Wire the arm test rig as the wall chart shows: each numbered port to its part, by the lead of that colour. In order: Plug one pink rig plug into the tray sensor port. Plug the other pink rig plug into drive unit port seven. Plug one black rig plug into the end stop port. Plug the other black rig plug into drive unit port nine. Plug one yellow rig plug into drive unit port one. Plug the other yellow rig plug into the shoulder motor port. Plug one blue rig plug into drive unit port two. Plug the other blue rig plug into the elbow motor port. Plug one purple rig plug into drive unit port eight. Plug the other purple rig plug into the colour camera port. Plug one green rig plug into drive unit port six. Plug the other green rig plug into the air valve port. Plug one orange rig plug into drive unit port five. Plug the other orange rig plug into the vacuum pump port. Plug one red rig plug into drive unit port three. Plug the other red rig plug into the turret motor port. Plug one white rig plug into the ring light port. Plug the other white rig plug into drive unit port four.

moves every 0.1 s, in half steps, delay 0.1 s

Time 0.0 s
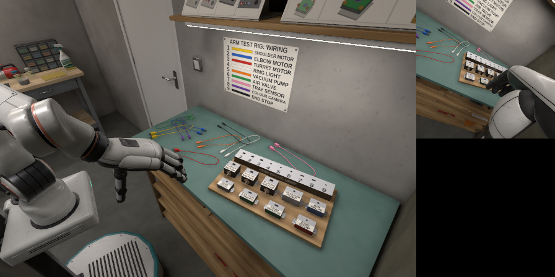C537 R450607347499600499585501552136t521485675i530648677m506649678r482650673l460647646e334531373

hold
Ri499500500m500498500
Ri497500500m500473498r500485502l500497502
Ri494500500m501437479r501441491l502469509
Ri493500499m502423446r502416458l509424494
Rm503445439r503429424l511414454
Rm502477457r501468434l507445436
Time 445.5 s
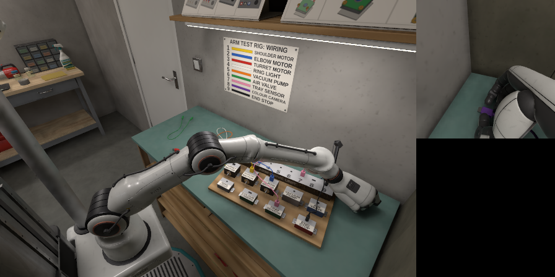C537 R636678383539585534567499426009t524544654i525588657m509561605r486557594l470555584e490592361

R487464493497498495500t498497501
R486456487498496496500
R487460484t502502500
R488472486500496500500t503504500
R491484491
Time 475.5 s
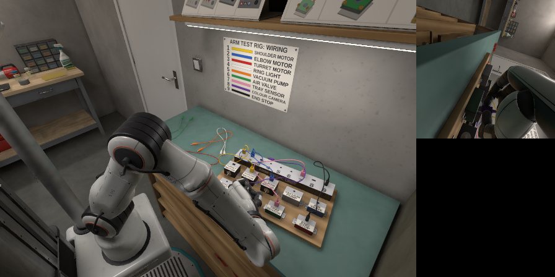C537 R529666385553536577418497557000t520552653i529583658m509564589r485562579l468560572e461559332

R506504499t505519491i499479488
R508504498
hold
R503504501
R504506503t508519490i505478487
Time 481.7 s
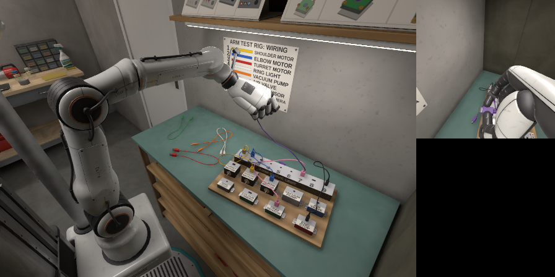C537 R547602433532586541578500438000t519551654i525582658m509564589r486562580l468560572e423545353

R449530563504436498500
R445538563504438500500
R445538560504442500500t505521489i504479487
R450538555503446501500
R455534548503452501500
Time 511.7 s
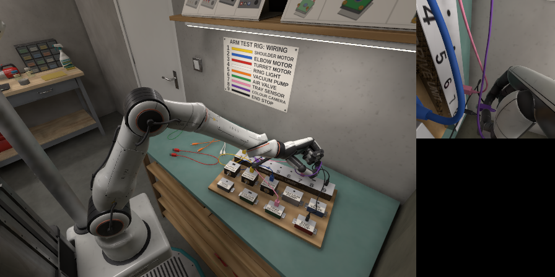C537 R598652393572550451558497582000t524554654i527581657m509565589r485561579l468559572e456557362

Rm499500500l501500500
Rm500500501
hold
R499502498
R502512499
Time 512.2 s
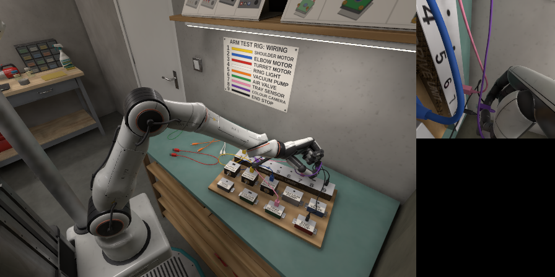C537 R598652393572550451558497582000t524553654i526581658m509565588r486562578l469560571e456557362

R504520500501498502500
R505524502
R503522501500498500500
R500518500
R499510498
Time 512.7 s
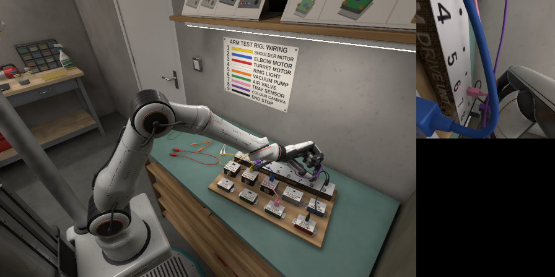C537 R599657393572551452557497582000t524553654i526581658m509565588r486562578l469560571e460559363

R500504500
hold
hold
hold
hold
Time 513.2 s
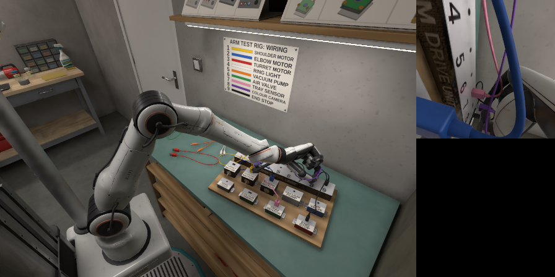C537 R599659393572551452557497582000t524553654i526581658m509565588r486562578l469560571e461560363

hold
R497500499
R497504499498500501500
R497506499
R499506498
R499504498
R499504498
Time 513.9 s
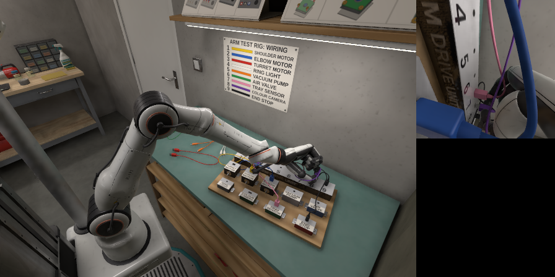C537 R599661393572551452557498582000t524553654i526581658m509565588r486562578l469560571e461561363

R497504499
hold
R496504500t502511495i502488493r500499501
R495504498t502513494i503486492m500499501
R495504498t503515493i504484491
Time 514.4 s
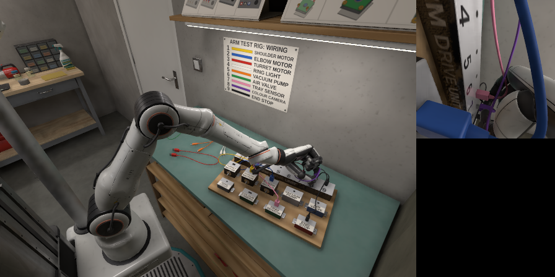C537 R599661393572551452557498582000t524553654i526581657m509565588r486561579l469560571e462561364

Rt503517492i504482490
R495504498t503518491i503480488
Rt503519489i499478486
R499498498500500500500
R503496496
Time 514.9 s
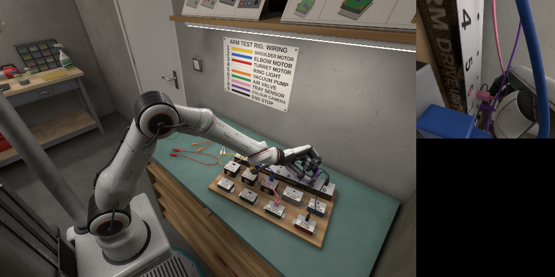C537 R599662393572551452557498582000t522555654i527581658m509564589r486561579l469560572e461561364

Rt505520490
hold
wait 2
R498500496
R499500494503500501500
R499502494505500502500
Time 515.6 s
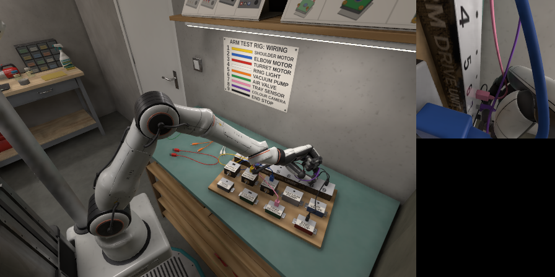C537 R599661393572551452557497582000t522555654i527581658m509564589r486561579l469560572e462561364

R499504494505498502500
hold
R496506493500500500500
R496508493
R496510493
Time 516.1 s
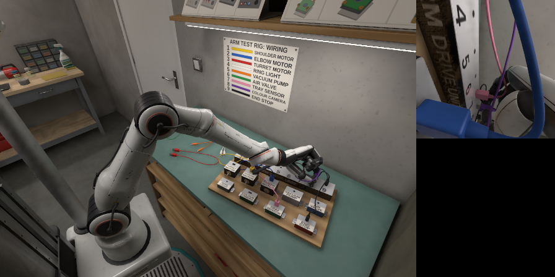C537 R599662393572553454556495582000t522555654i527581658m509564589r486561579l469560572e461561363

R498512492
R498514492
R498514492
R498516492
R498514492
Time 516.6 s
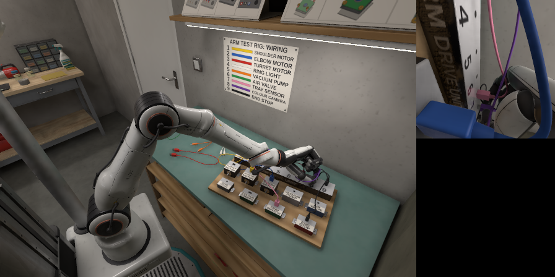C537 R599662393572553454556495582000t522555653i527581658m509564589r486561579l469560572e462561363

R497516490
R496518488
R498520488
R501522488
R500520491
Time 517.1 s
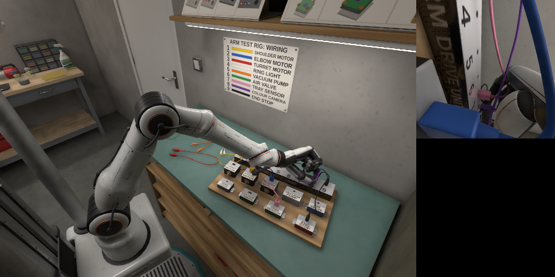C537 R599663393572553454557494582000t522555653i527581658m509564589r486561579l469560572e462561363

R498522492
R497524490
R496526488
hold
R500498500500500500500
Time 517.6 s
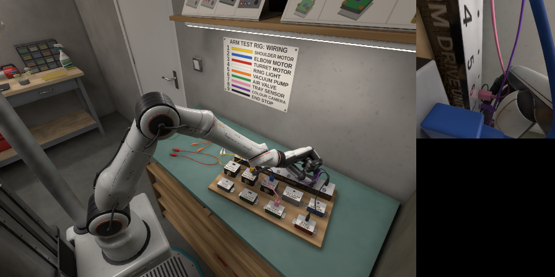C537 R599663393572553454557494582000t521555653i527581657m509564589r486561579l469560572e462561363

R500498500
hold
hold
hold
hold
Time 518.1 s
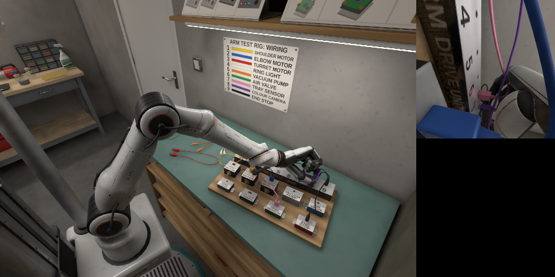C537 R599663393571553454557494582000t522555653i527581658m509564589r486561579l469560572e462561363

hold
R500502496
R497506495
R496508493
R497512490
R499514489
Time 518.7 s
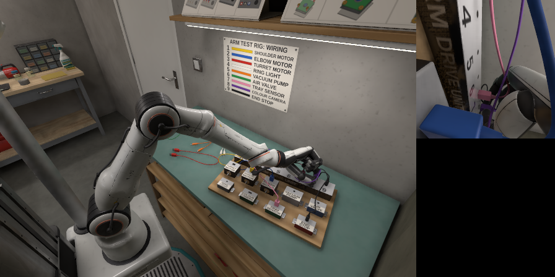C537 R599663393572553454557493582000t522555653i527581658m509564589r486561579l469560572e462561363

hold
R498514492
R499514494
R500516496
R498516496
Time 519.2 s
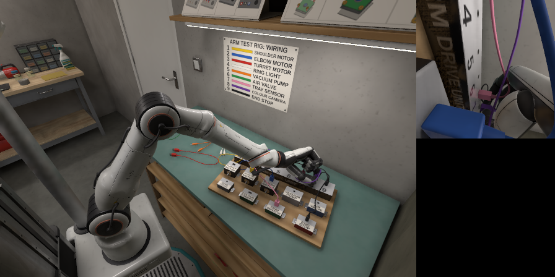C537 R599663393572553455557493582000t522555653i527581657m509564589r486561579l469560572e462561363

R497516495
R496516493
R495516491
R495518491
hold
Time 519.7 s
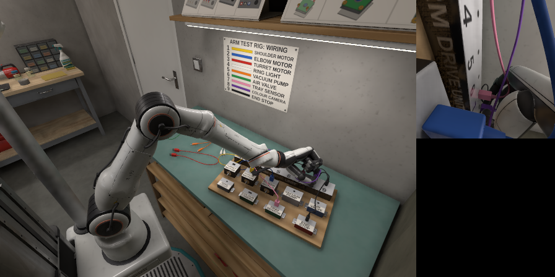C537 R599663393572553455557493582000t521555653i527581657m509564589r486561579l469560572e462561363

R499518494
R500518496
hold
R501520493
R499520489
